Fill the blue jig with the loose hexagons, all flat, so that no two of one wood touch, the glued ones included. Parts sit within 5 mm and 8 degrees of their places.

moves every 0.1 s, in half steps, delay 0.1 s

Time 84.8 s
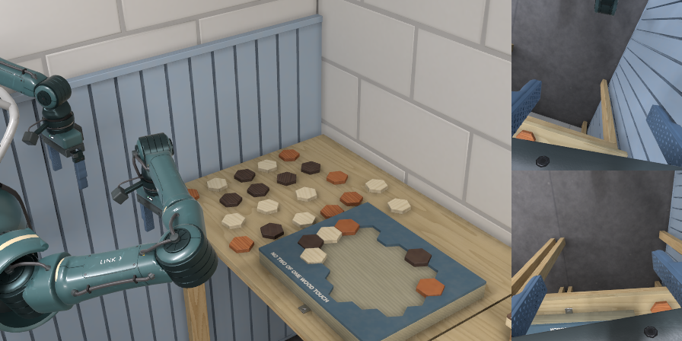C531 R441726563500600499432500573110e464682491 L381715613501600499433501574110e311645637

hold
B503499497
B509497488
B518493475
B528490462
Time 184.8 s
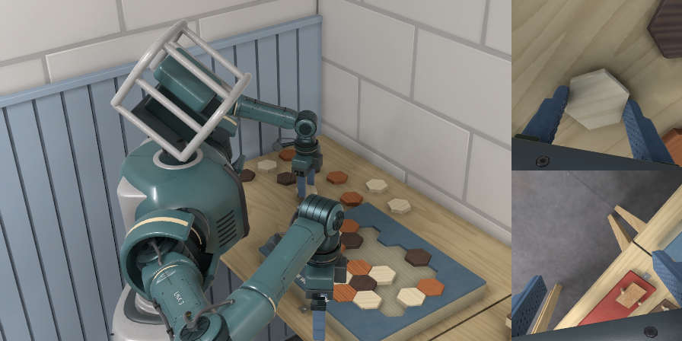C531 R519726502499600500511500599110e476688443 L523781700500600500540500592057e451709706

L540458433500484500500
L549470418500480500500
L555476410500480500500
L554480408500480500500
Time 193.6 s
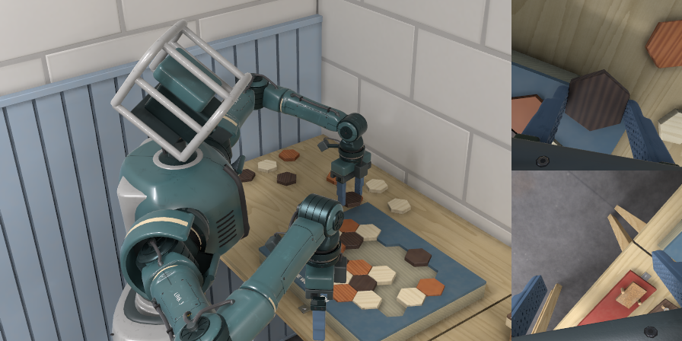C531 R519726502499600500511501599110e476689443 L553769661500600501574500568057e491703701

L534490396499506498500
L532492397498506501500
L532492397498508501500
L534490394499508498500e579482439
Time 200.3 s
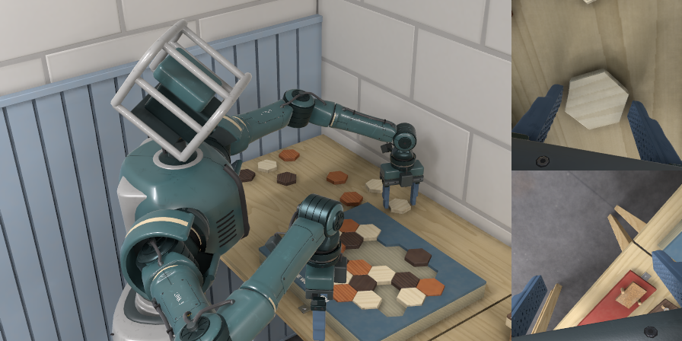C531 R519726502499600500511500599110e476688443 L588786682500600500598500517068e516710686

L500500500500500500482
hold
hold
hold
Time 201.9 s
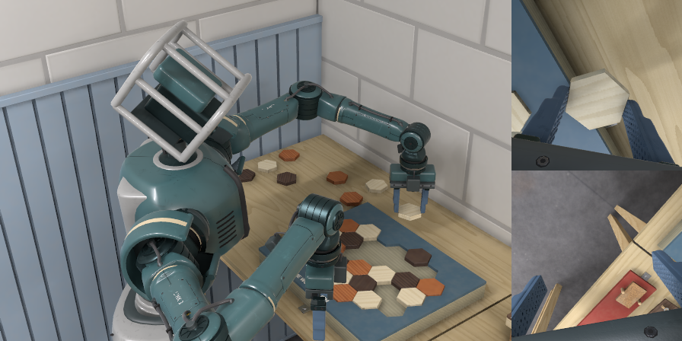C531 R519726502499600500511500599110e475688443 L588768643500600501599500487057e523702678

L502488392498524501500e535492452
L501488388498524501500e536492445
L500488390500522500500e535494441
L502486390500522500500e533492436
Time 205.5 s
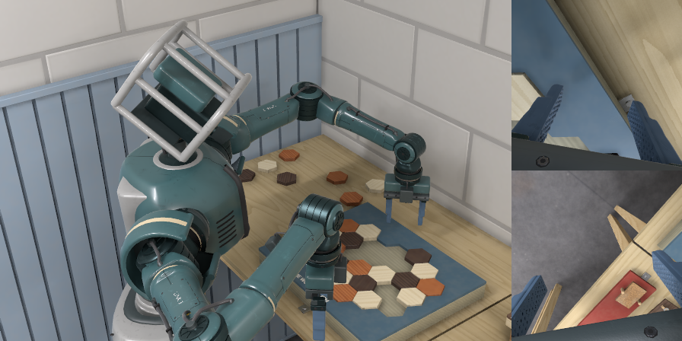C531 R519726502499600500511500599110e475688443 L582771645500600500599500485068e519702683

L487502608500480500500e456498541
L488502610501480502500
L489500610500480500500
L488500610500480500500
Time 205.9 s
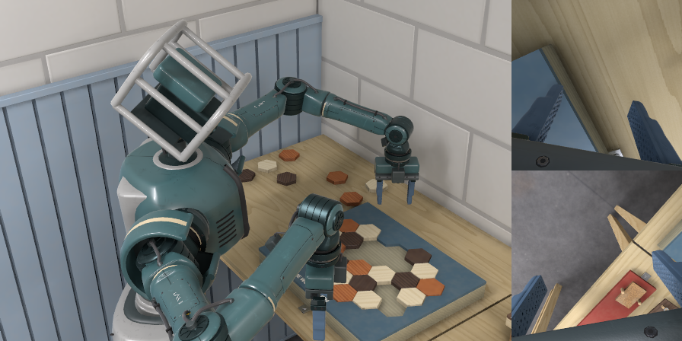C531 R519726502499600500511500599110e475688443 L580771670500600500600500500068e509703691

L488500610502480499500
L488502610502478499500
L489506608500480500500
L489510608501480502500e492502507
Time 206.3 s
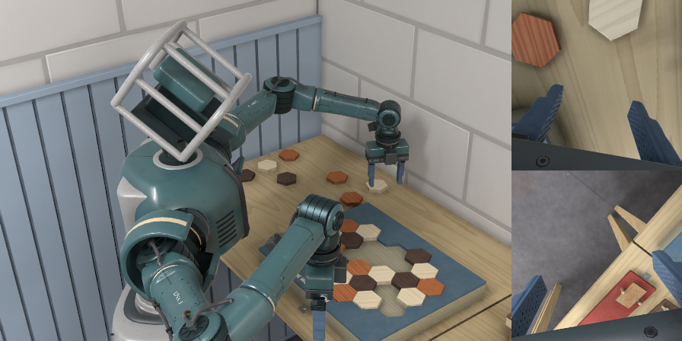C531 R519726502499600500511500599110e475688443 L577772694500600500599500516068e503705696

L490520590501484502500e500502500
L492528568502488499500e504508499
L496532538502492499500
L500528515
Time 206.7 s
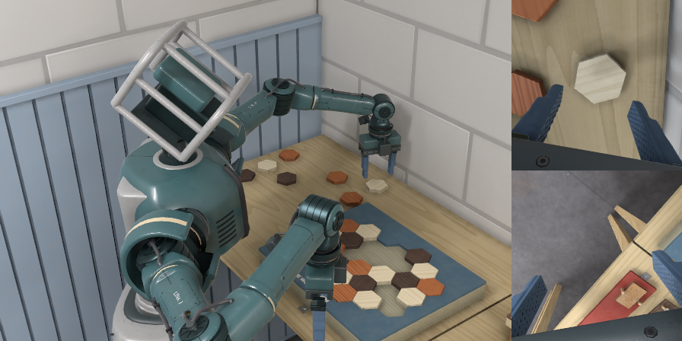C531 R519726502499600500511500599110e475688443 L575777709500600500597500526068e504706695

L501518504
L500506500
hold
hold
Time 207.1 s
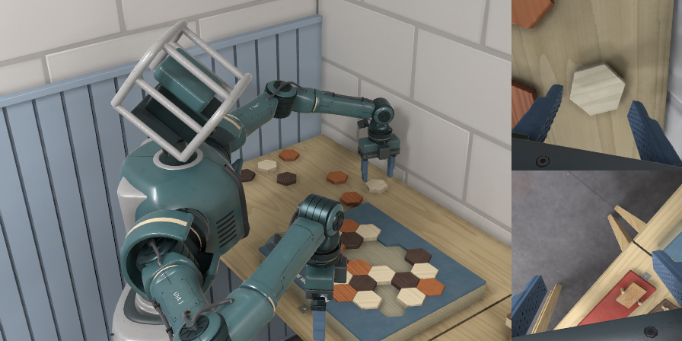C531 R519726502499600500511500599110e475688443 L575780710500600500597500526068e504707695

L500516500500502500500
L501532502
L499532503
L500522500
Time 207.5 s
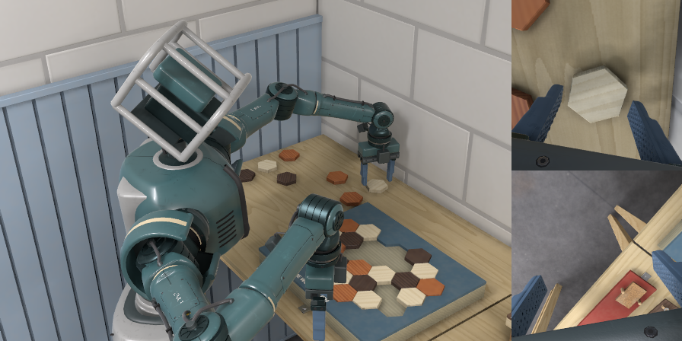C531 R519726502499600500511500599110e475688443 L575785710500600500597500525068e505709694

L500510500
hold
L500500500
L500500500500500500482
hold
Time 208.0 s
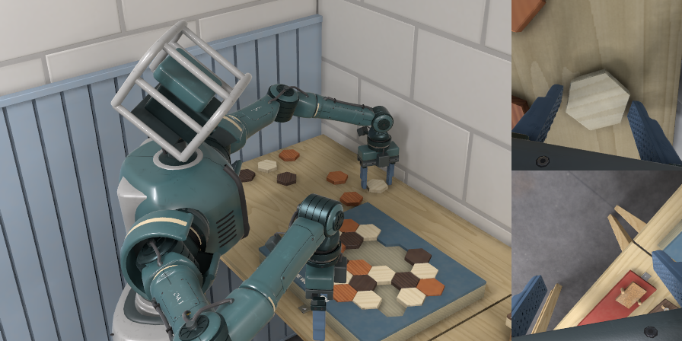C531 R519726502499600500511500599110e475688443 L575786710500600500597500525068e506709694

hold
hold
L499496498
L499484498
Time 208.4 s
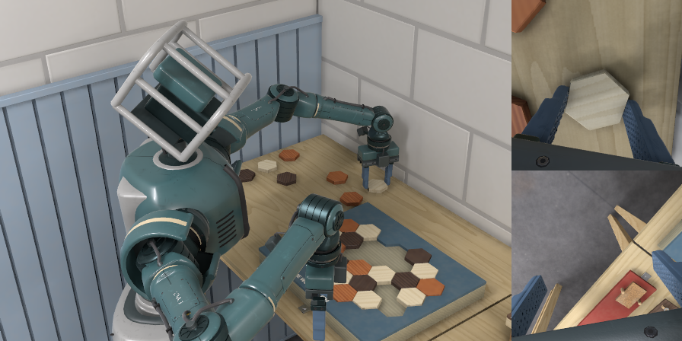C531 R519726502499600500511500599110e475688443 L575786710500600500597500525057e505709694

L500466496
L501450480500498500490
L501442459500494500500
L499450432500492500500
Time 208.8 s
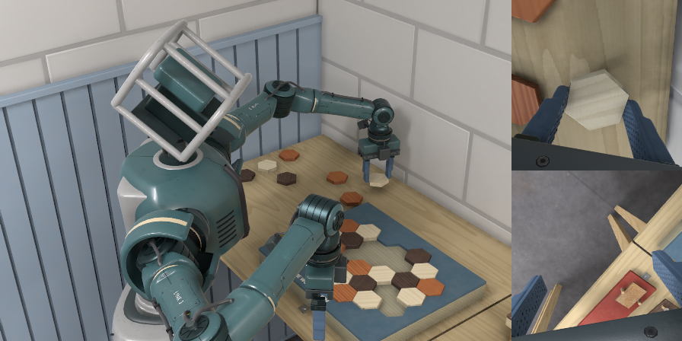C531 R519726502499600500511500599110e475688443 L575776705500600500596500527057e503706696

Re500500500 L499462410500490500500e491480506
L500474401500490500500e502484499
L498484397498490501500e509490494
L499488395498488501500
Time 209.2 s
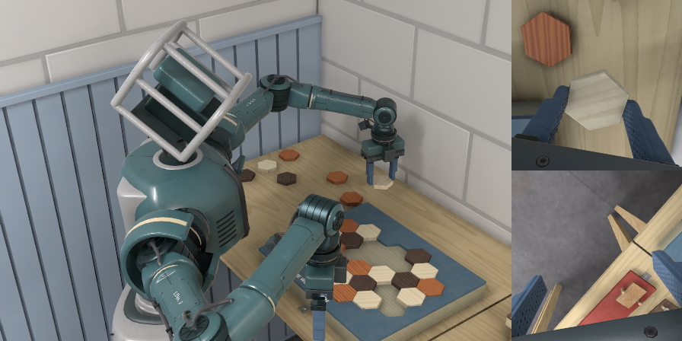C531 R519726502499600500511500599110e475688443 L575770684500600500594500534057e502703696

L500490397500488500500
L499488395500490500500
L498490396498490501500
L498490397497490499500e534490476
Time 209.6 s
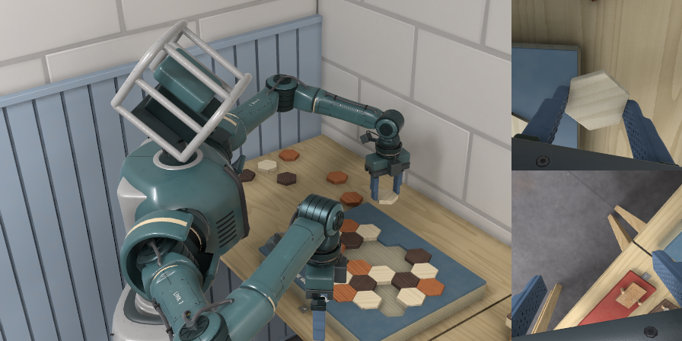C531 R519726502499600500511500599110e475688443 L575767661500600500591500542057e508702693

L500490397499488498500e540486469
L500488397500488500500
L499488395500490500500
L499488395500490500500
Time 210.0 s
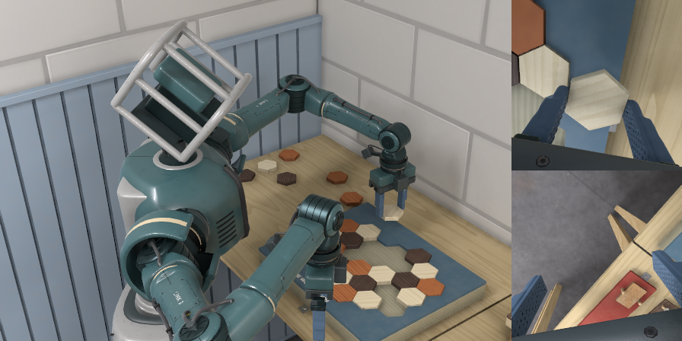C531 R519726502499600500511500599110e475688443 L574765638500600501587499549057e517699685

L499490399500490500500e544492453
L497496411498492501500e541492452
L499502425498494501500e531496460
L499512453500496500500e522502470
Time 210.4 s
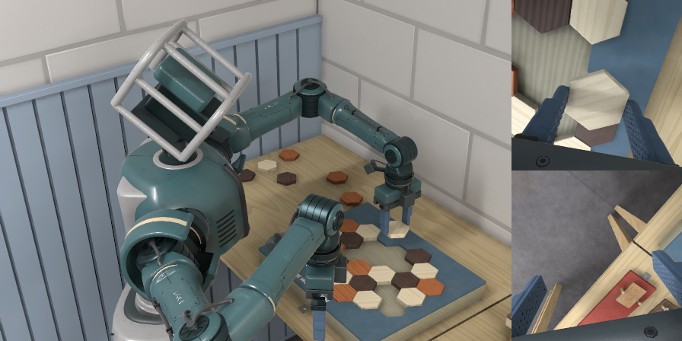C531 R519726502499600500511500599110e475688443 L574764618500600500584500554057e526698674

L500518478
L502514493
L500506500497500499500
hold
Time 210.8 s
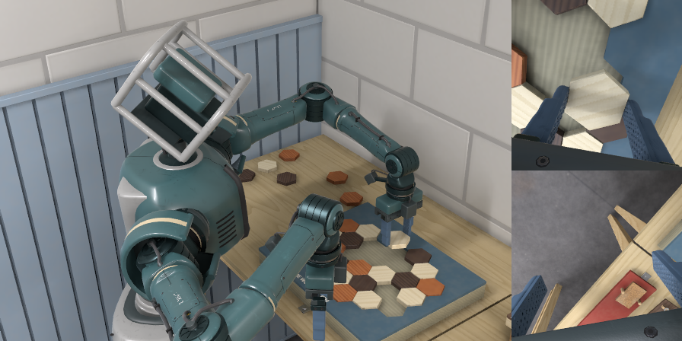C531 R519726502499600500511500599110e475688443 L574767616500600500583500555057e527699673

L500498500500500500500
hold
L500504500
L498522501
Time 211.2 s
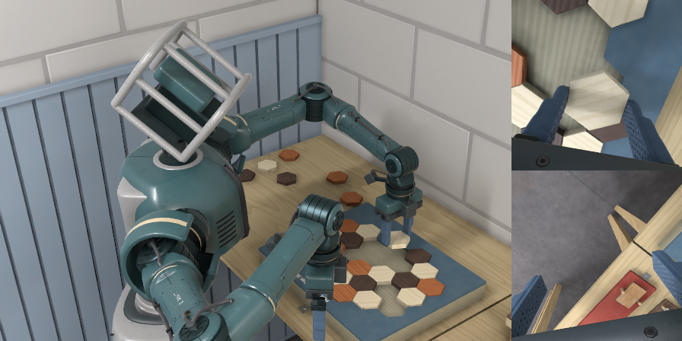C531 R519726502499600500511500599110e475688443 L574767615500600500583500555057e527699673

L496540501
L498538501
L500524500
L500514500
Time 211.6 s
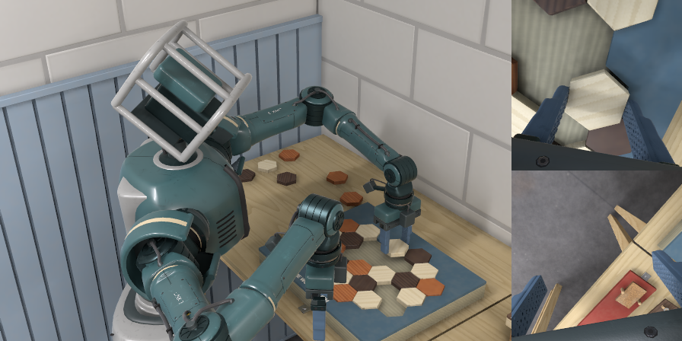C531 R519726502499600500511500599110e475688443 L574774616500600500583500555057e528703672

L501512502
L503508501
L501506502500500500510
L500502500500500500506
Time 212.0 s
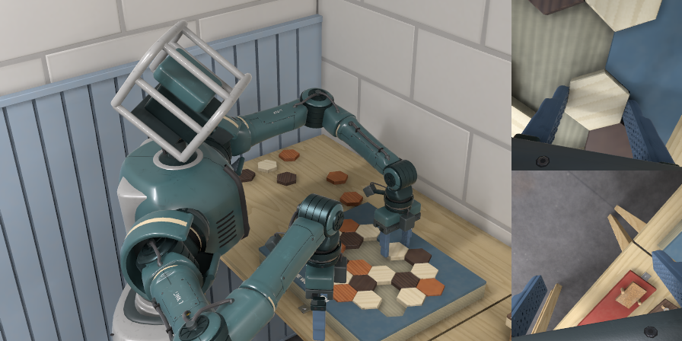C531 R519726502499600500511500599110e475688443 L574776616500600500583500555062e528704672

hold
L500500500
L500498500500500500505
L500484504
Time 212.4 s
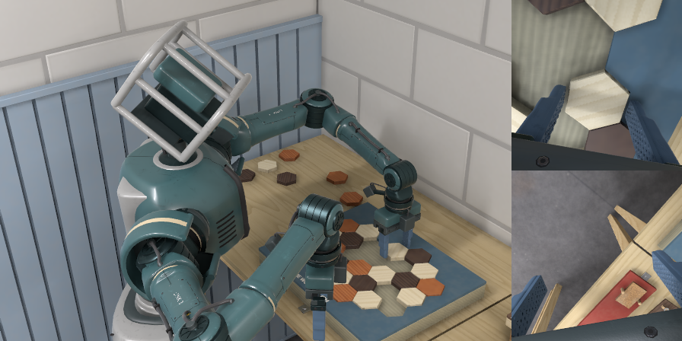C531 R519726502499600500511500599110e475688443 L574776616500600500583500555068e528704672

L497472514
L490474540e475484534
L483484571e460486550
L477494593
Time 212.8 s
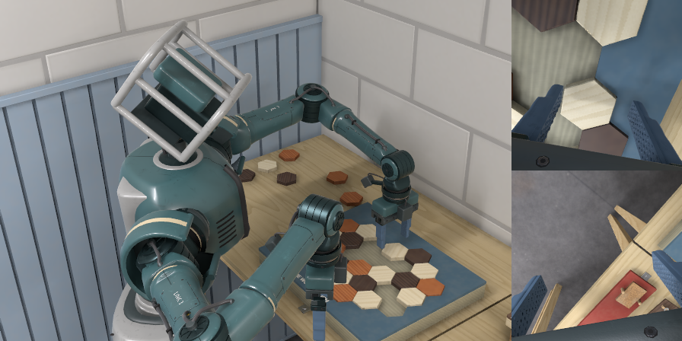C531 R519726502499600500511500599110e475688443 L572771625500600500583500555068e523701679

L474500603
L473502607
L474502609
L474502609501502502500
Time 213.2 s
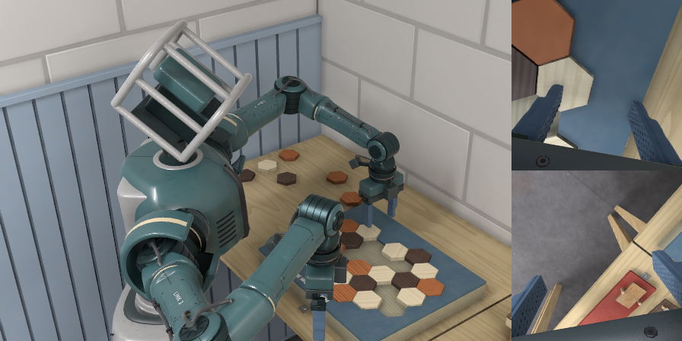C531 R519726502499600500511500599110e475688443 L566771648501600500583500555068e508702693

L473502607
L475502606
L474502609
L473506607
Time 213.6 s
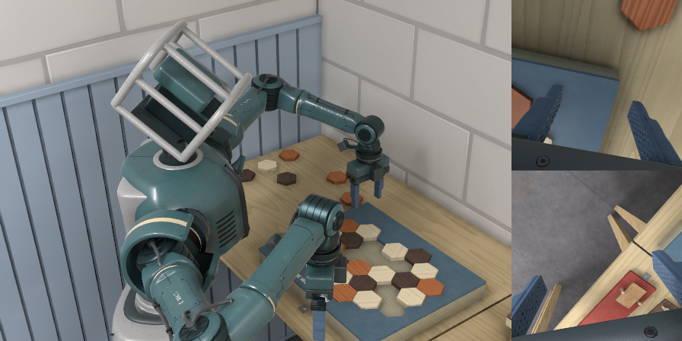C531 R519726502499600500511500599110e475688443 L560771672500600500584500554068e493704701

L474510603
L479520588500502500500
L484530569
L492534540
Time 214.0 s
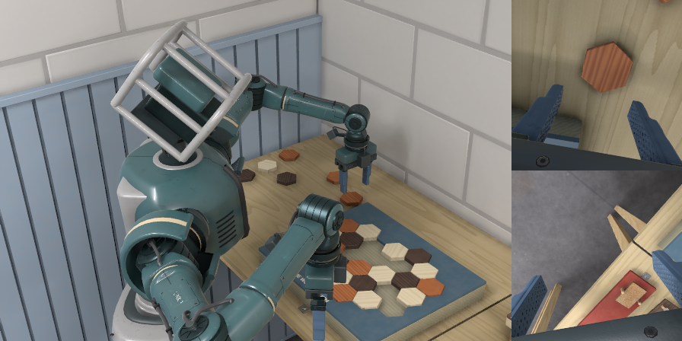C531 R519726502499600500511500599110e475688443 L556776691500600500584500554068e484706704

L497530514
L499518503
hold
hold
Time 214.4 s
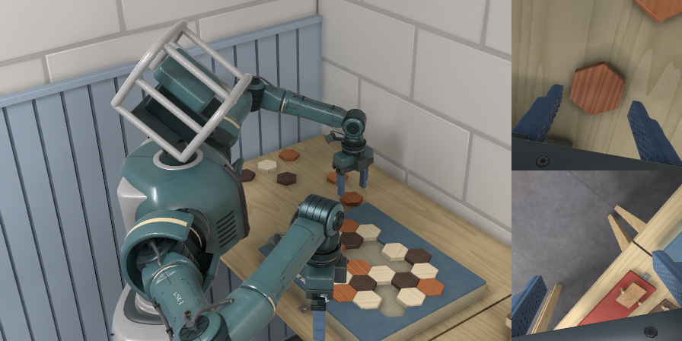C531 R519726502499600500511500599110e475688443 L555780693500600500584500554068e484706704

hold
hold
L501516502
L501530502500502500500
L498530501
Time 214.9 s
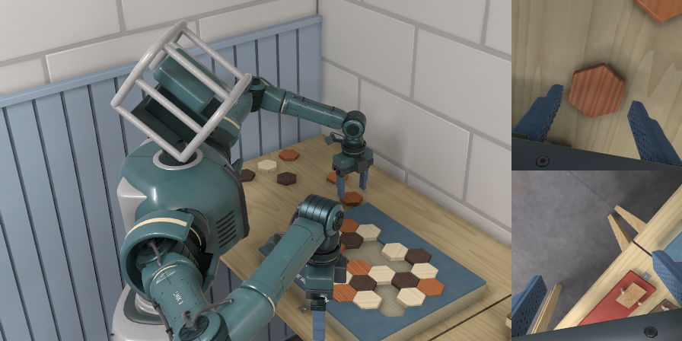C531 R519726502499600500511500599110e475688443 L555783693500600500585500553068e485706704

L498522501e508498499
Le506496500
L502502499
hold
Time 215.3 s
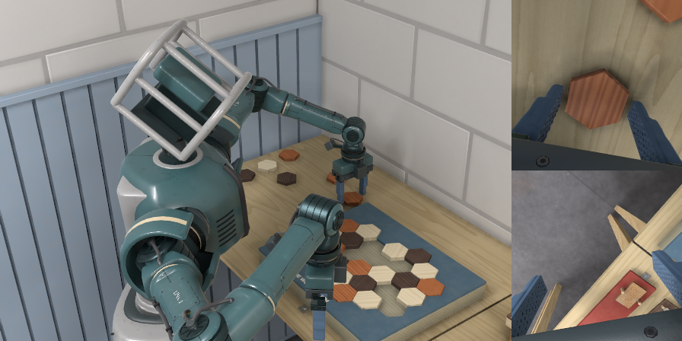C531 R519726502499600500511500599110e475688443 L555786693500600500585500553068e486706703

L500500500500500500482
hold
hold
hold
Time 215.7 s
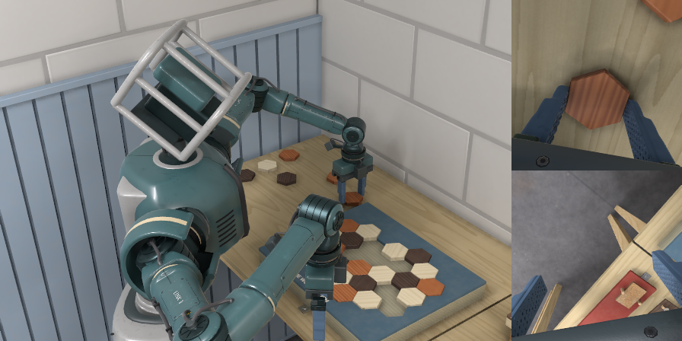C531 R519726502499600500511500599110e475688443 L555786693500600500585500553058e486706703

L500498500
L500484500
L500464496500500500490
L502446484
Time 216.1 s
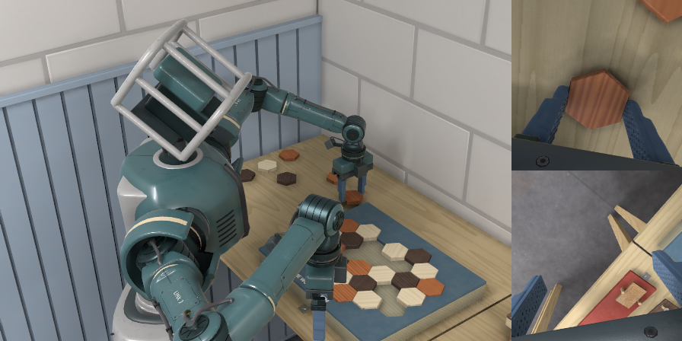C531 R519726502499600500511500599110e475688443 L555782693500600500585500553057e484706704

L504434466
L506438439500498500500
L507450415
L508464400
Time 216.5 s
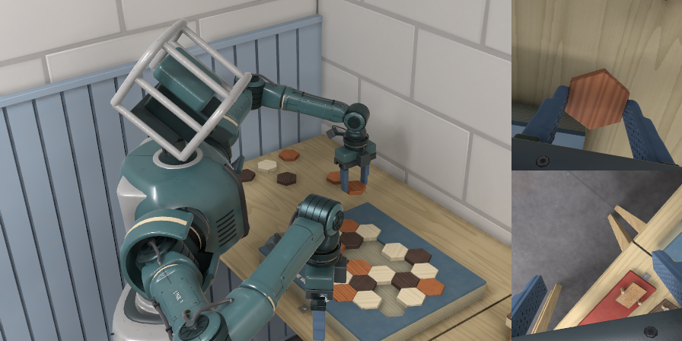C531 R519726502499600500511500599110e475688443 L556769681501600500584499554057e486704703

Re500502500 L508478396e544486485
L509486393
L509488393500498500500
L507492392
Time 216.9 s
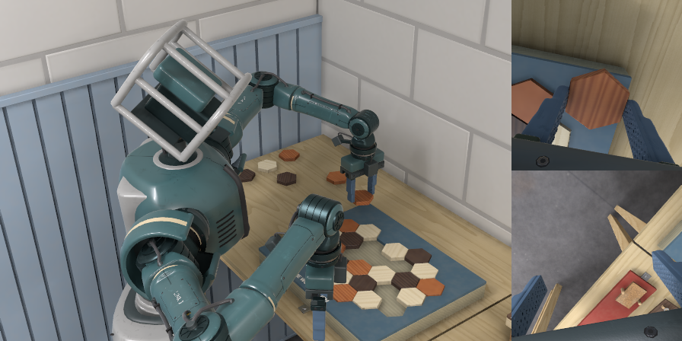C531 R519726502499600500511500599110e475688443 L558765657500600500584500554057e497702699

L509492391
L509492393e564484460
L508492396e565482453
L507496409
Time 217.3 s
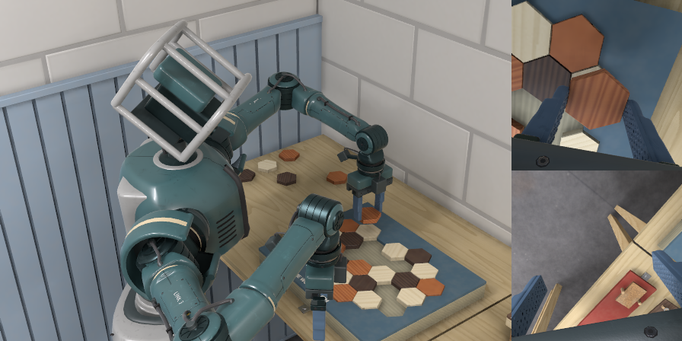C531 R519726502499600500511501599110e475688443 L560764634500600501584500554057e512699690

L507504424499498498500
L504514451
L502518478
L500512494
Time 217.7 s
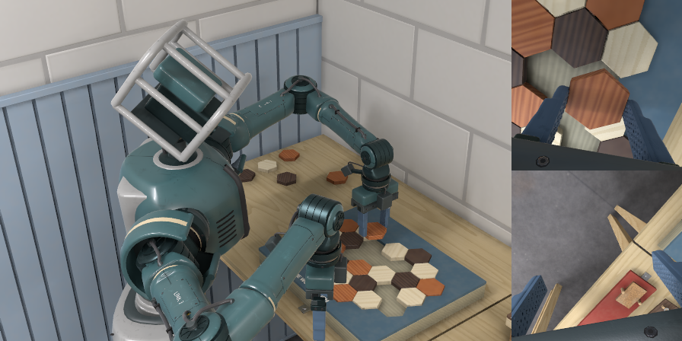C531 R519726502499600500511500599110e475688443 L561766622500600500583499555057e519699683

hold
L500500500
hold
L500504500
L500522500
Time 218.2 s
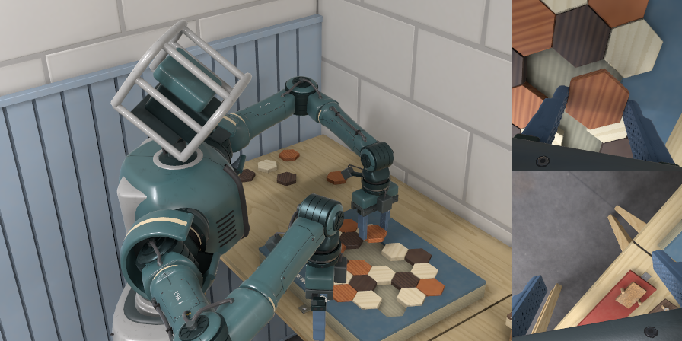C531 R519726502499600500511500599110e475688443 L561767622500600500583499555057e519700683

L499540503
L499538503
L500524500
L500514500
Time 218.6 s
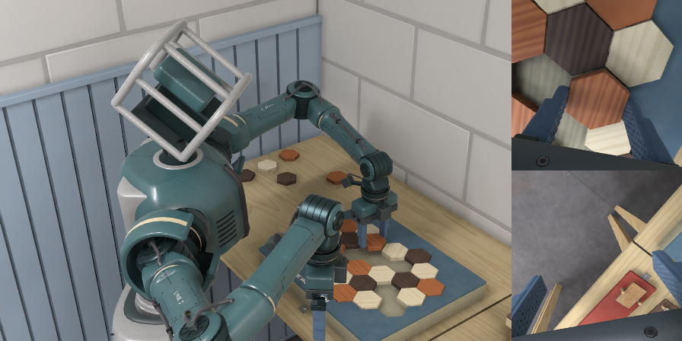C531 R519726502499600500511500599110e475688443 L561774622500600500583500555057e520703682

L500512500
L501510502
L501508502500500500510
L500504500500500500506
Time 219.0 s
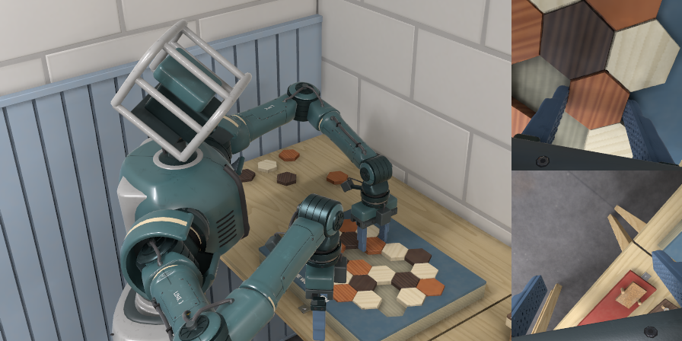C531 R519726502499600500511500599110e475688443 L561776623500600500583499555061e520704682

hold
hold
L500498500500500500505
L498486505
L494472513e490484508
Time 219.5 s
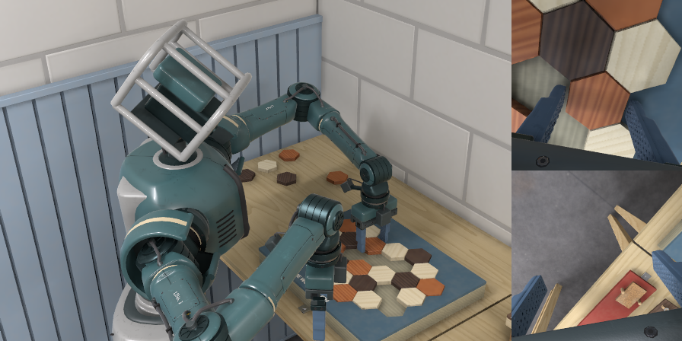C531 R519726502499600500511500599110e475688443 L561776623501600500583499555068e519703683

L482474535498498501500e469486530
L468484562498494501500e446492547
L458494583500492500500
L452500592501490502500
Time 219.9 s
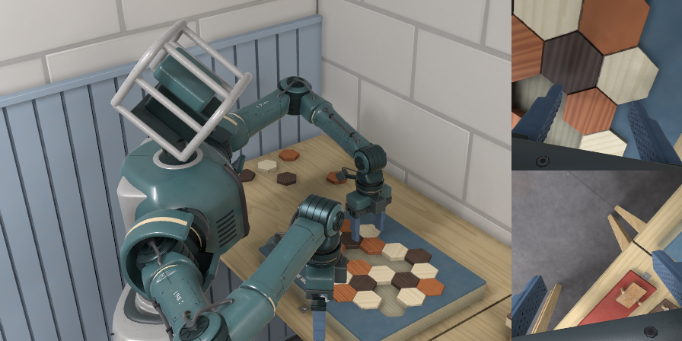C531 R519726502499600500511500599110e475688443 L556771633501600500582500558068e508701692

L450502597501490502500
L452504596500488500500
L452504596500488500500
L450502597501490502500
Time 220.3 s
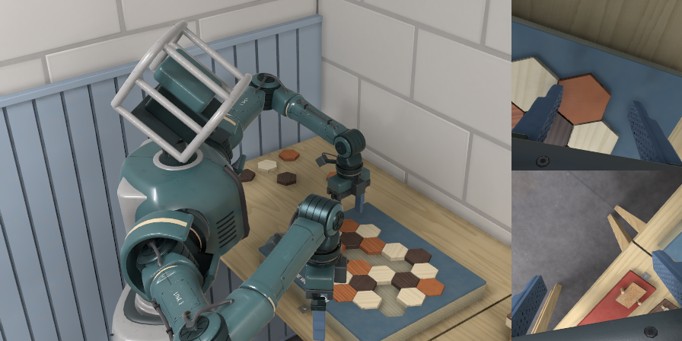C531 R519726502499600500511500599110e475688443 L545772654501600499576500564068e486705703

L450502597501490502500
L452504596500488500500
L451504594502488499500
L451504594503488501500
